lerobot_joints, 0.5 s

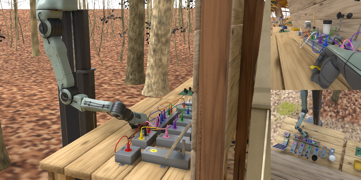R joints -85 11 79 51 -77 -34, -78 484 2, -51 -26 -82, -55 83 8, 1, tips 23 41 129, 25 67 132, 8 54 76, -14 52 68. Torso joints 688. Base. Camera 1444 1177 625, -88 -41 -23, -42 91 -2
{"j1.pos": -85.0, "j2.pos": 10.7, "j3.pos": 79.0, "j4.pos": 51.3, "j5.pos": -76.7, "j6.pos": -34.4, "grip.pos": 0, "thumb_x.pos": 22.8, "thumb_y.pos": 40.9, "thumb_z.pos": 129.3, "index_x.pos": 24.7, "index_y.pos": 67.2, "index_z.pos": 131.7, "middle_x.pos": 8.2, "middle_y.pos": 53.9, "middle_z.pos": 76.1, "ring_x.pos": -13.6, "ring_y.pos": 52.1, "ring_z.pos": 67.5, "t1.pos": 688.1, "forward.pos": 0.0, "left.pos": 0.0, "turn_left.pos": 0.0}

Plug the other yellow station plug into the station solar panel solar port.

{"j1.pos": -85.0, "j2.pos": 10.4, "j3.pos": 83.2, "j4.pos": 50.7, "j5.pos": -79.2, "j6.pos": -31.2, "grip.pos": 0, "thumb_x.pos": 23.6, "thumb_y.pos": 50.9, "thumb_z.pos": 124.3, "index_x.pos": 26.4, "index_y.pos": 57.2, "index_z.pos": 125.7, "middle_x.pos": 8.2, "middle_y.pos": 53.4, "middle_z.pos": 76.7, "ring_x.pos": -13.5, "ring_y.pos": 52.2, "ring_z.pos": 67.6, "t1.pos": 688.0, "forward.pos": 0.0, "left.pos": 0.0, "turn_left.pos": 0.0}
